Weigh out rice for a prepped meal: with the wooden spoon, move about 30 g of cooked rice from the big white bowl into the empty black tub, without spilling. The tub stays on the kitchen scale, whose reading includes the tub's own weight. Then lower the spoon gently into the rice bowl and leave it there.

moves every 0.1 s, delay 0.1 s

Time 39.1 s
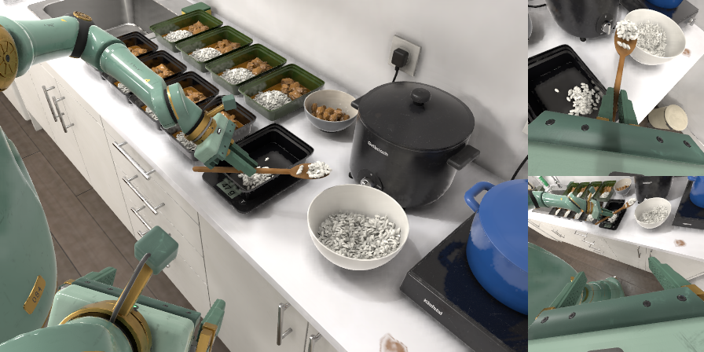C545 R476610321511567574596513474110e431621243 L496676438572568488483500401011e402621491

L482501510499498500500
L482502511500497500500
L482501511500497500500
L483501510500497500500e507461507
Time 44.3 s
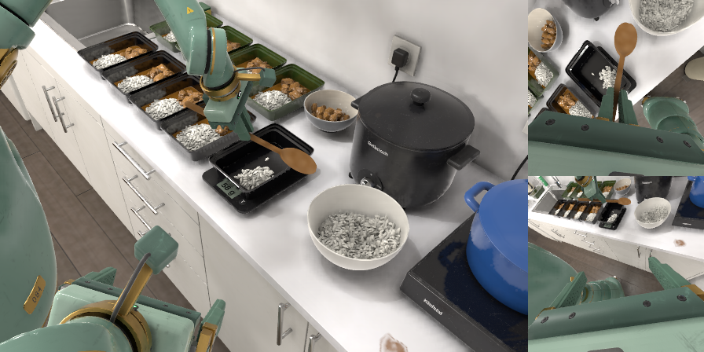C545 R476610322511567573596513474110e431621243 L499651435527595515468523408010e439558467

L541488465489498503500
L540489466489499503500
L537491468490499503500
L529493475492499503500
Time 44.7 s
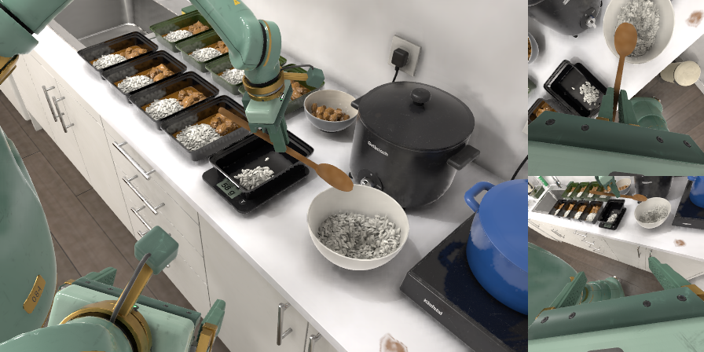C545 R476611321511567573596513474110e431621243 L514647422522598502469509405010e447561461

L521495483494499502500
L511498492
L504499497
hold
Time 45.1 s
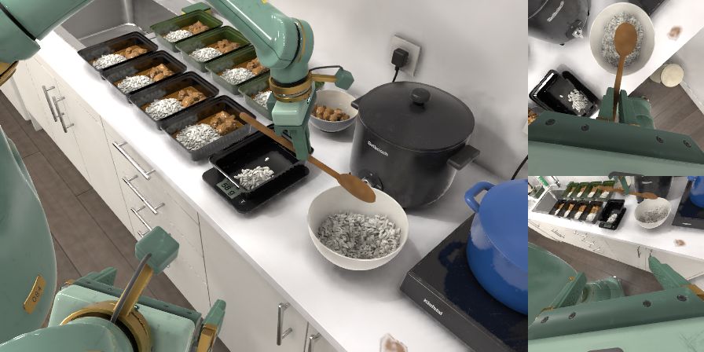C545 R476610321511567573596513474110e431621243 L522645415519598495470501405010e454564454

hold
hold
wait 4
R500502500 L499502501
R500508500e498499492 L499508501e500511503
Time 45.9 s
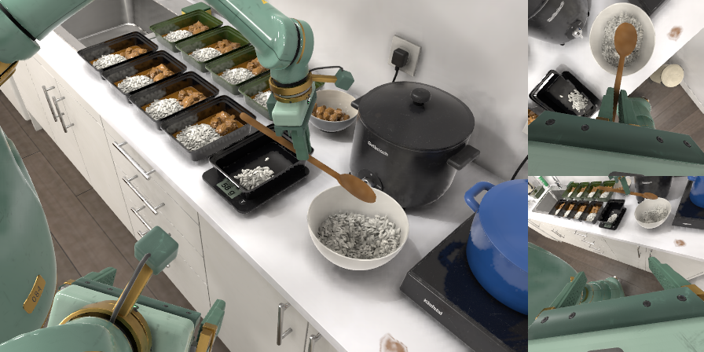C545 R476610321511567574596513474110e431621243 L522645415519598496470502404010e454565454

R500516500e497503488 L499516500e501520505
R500523500e497509488 L499523500e502526505
R500527500e496514490 L500527500e503526503
R499527499e498517492 L500527500e504526503
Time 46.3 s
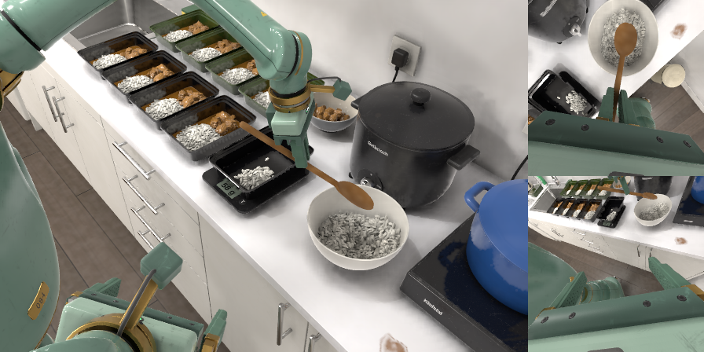C545 R476618321511567573596513474110e429624239 L521653416519598496470502404010e455574456

R499523500e500517494 L500524500e503524503
R499521500e501517495 L499521500e502522503
R500522500e501517495 L499521500e502521503
R499522500e501517495 L500521500e502521502
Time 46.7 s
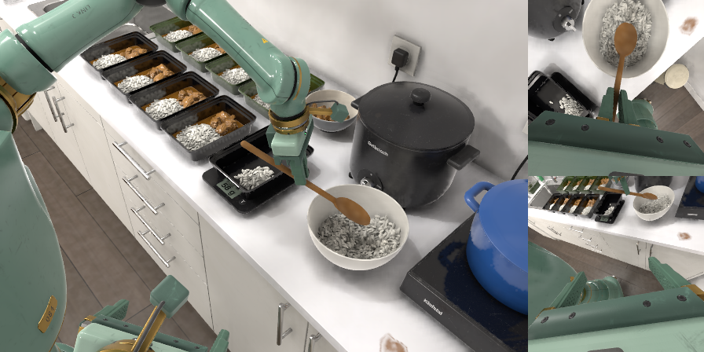C545 R476629321511567573596513474110e429631236 L521664416519598496470502404010e456584457

R499519500e502517496 L499519500e502520503
R499512500e504513496 L499513500e500516503
R498504500e502504497
L499500500
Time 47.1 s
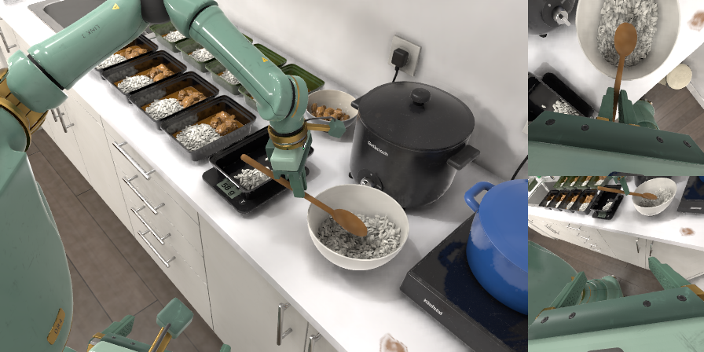C545 R476636321511567573596513474110e430637234 L522670416520598495470502405010e456590458

L499497500
hold
hold
L501503500
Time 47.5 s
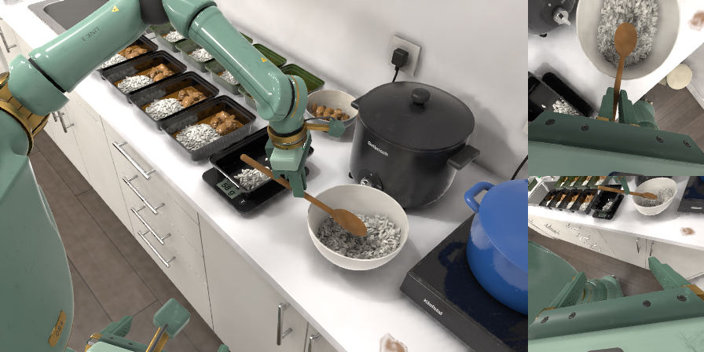C545 R476635321511567573596513474110e430636234 L521670416520598496470502404010e456590458

L502505499499500499500
L504507498
L506509498499499498500
L507511498499499498500
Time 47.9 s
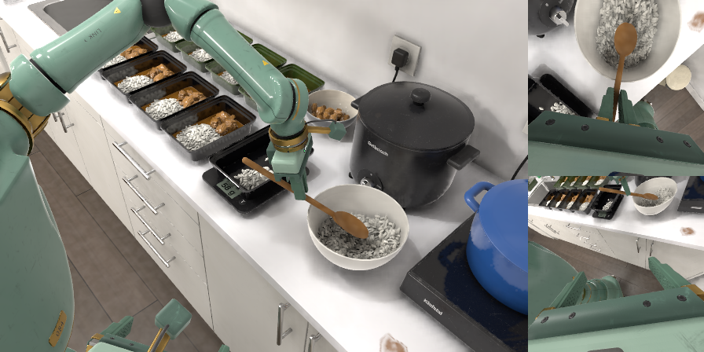C545 R476635321511567573596513474110e430636234 L523672415520598495471501404010e457592457

L507511498499500498500
L507511498499500498500
L506510498499500498500
L505508499
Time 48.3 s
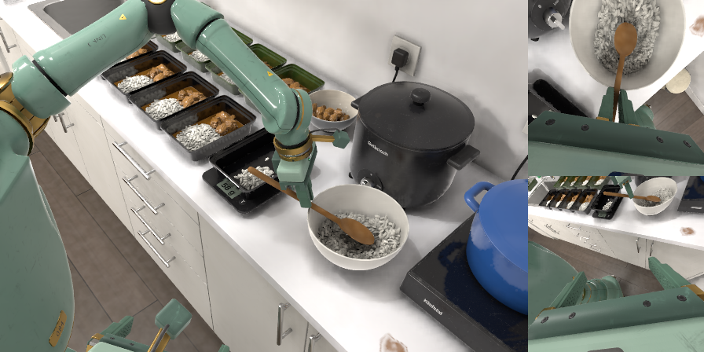C545 R476635321511567573596513474110e430636234 L526677414523597493471500404010e459595456

L503505499499500499500
L501503499
hold
hold
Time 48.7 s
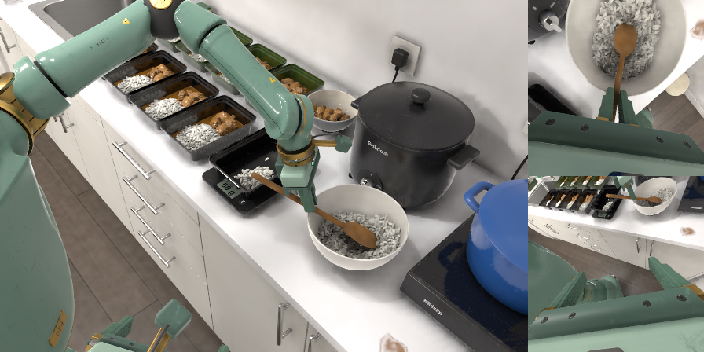C545 R476635321511567574596513474110e430636234 L527679414524597492471500404010e460596456

hold
L499502500500500500514
hold
hold
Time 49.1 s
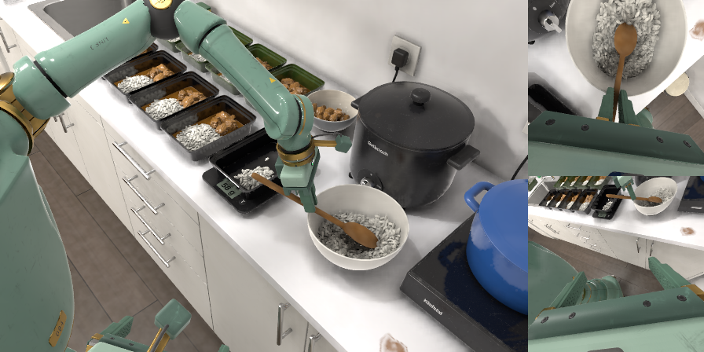C545 R476636321511567574596513474110e430636234 L527679414524597492471500404024e460596456

hold
L499498500500500500503
L499492501
L498483501500500500511
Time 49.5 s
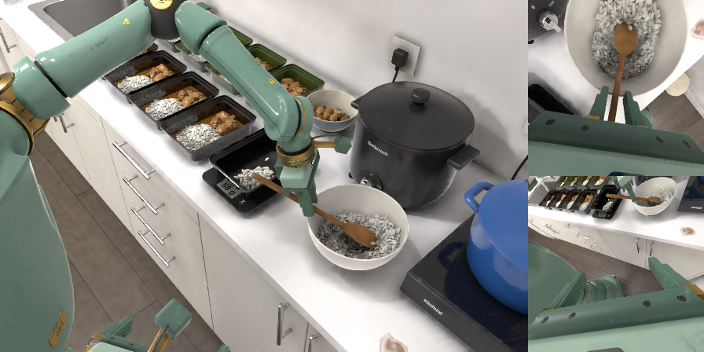C545 R476635321511567574596513474110e430636234 L527679414524597492471500404027e460595456

L494473501500500499500
L489465502499500497530
L481459505498500494500
L474457507498500491531
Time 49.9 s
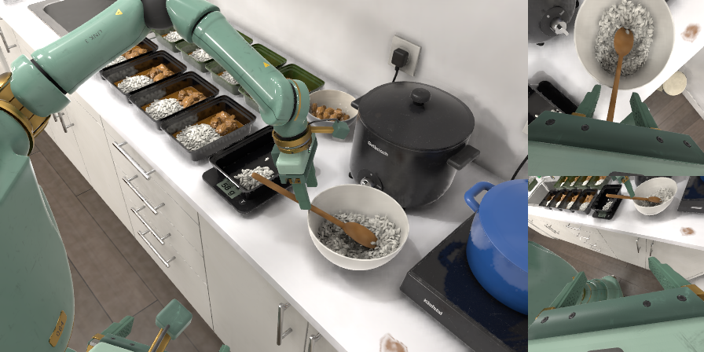C545 R476636321511567574596513474110e430636234 L524667415527596491471499404068e452588462

L470457508498500490500
L470458508497500490513
L476466507498500492500
L483476505498500494500
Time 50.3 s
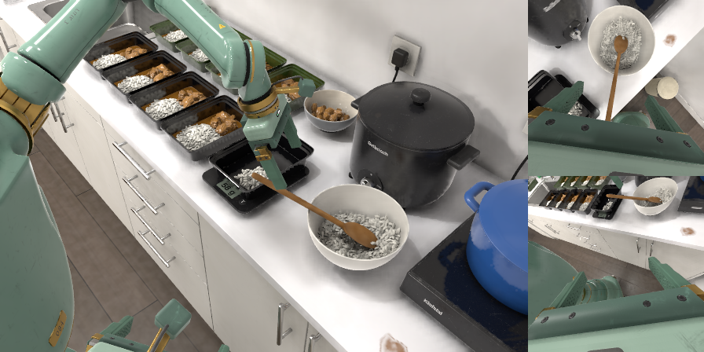C545 R476635321511567574596513474110e430636234 L513650418541590487471500404110e437584474

L491488502499500497500
hold
L499500500
hold
